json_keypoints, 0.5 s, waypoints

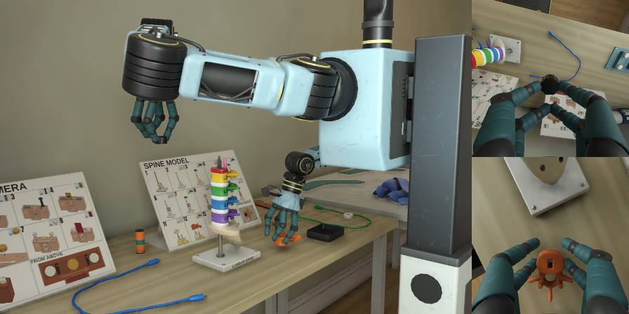R 390 -97 45, 15 30 -94, 90 -43 0, 30, tips 19 -23 131, 19 23 131, -19 27 132, -19 -27 132. L 438 297 368, 8 2 -100, -19 98 0, 21, tips 18 18 130, 19 -19 130, -19 -5 126, -19 5 126. Base. Camera -386 934 466, 66 -73 -15, -74 -67 -1
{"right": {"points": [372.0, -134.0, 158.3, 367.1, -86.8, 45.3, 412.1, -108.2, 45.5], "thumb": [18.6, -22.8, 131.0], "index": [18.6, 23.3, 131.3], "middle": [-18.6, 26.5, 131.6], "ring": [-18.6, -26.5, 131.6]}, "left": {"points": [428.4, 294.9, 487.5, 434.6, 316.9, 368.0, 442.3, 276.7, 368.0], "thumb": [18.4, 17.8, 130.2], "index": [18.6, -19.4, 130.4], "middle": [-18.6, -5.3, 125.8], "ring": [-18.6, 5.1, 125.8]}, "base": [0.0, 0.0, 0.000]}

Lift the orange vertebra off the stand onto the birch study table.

{"right": {"points": [372.4, -133.0, 149.9, 367.4, -85.9, 36.8, 412.6, -107.3, 37.0], "index": [18.6, 23.4, 131.1], "middle": [-18.6, -9.4, 116.6], "ring": [-18.6, 11.7, 114.7]}, "left": {"points": [428.2, 294.9, 487.7, 435.8, 309.5, 368.1, 440.7, 283.9, 368.1], "thumb": [18.4, -2.2, 122.2], "index": [16.6, 13.6, 113.4], "middle": [-18.6, 10.7, 116.8], "ring": [-18.6, -10.9, 116.7]}, "base": [-0.2, -0.1, 0.000]}
